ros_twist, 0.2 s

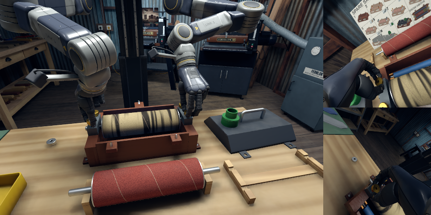R 483 -143 125, 0 0 -100, -91 -41 0, 18, tips 14 31 124, 24 64 125, 6 64 125, -10 43 56, -22 42 51. L 480 155 124, 0 -1 -100, -98 -21 0, 18, tips 18 -30 124, 24 -62 125, 6 -64 125, -10 -43 56, -22 -42 51. Base. Camera 931 -13 397, -86 16 -48, 18 98 0

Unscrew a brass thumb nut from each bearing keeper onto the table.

right_twist: {linear: {x: 0.004, y: -0.005, z: -0.003}, angular: {x: 0.00, y: 0.00, z: 0.00}}
right_gripper: {position: 0.003}
right_thumb: {thumb_x: 0.000, thumb_y: 0.000, thumb_z: 0.000}
right_index: {index_x: 0.000, index_y: 0.000, index_z: 0.000}
right_middle: {middle_x: 0.000, middle_y: 0.000, middle_z: 0.000}
right_ring: {ring_x: 0.000, ring_y: 0.000, ring_z: 0.000}
right_little: {little_x: 0.000, little_y: 0.000, little_z: 0.000}
left_twist: {linear: {x: 0.007, y: -0.005, z: 0.001}, angular: {x: 0.01, y: 0.01, z: 1.74}}
left_gripper: {position: 0.000}
left_thumb: {thumb_x: -0.011, thumb_y: -0.002, thumb_z: 0.001}
left_index: {index_x: 0.000, index_y: -0.008, index_z: -0.001}
left_middle: {middle_x: 0.000, middle_y: 0.000, middle_z: 0.000}
left_ring: {ring_x: 0.000, ring_y: 0.000, ring_z: 0.000}
left_little: {little_x: 0.000, little_y: 0.000, little_z: 0.000}
cmd_vel: {linear: {x: 0.000, y: -0.001}, angular: {z: 0.00}}
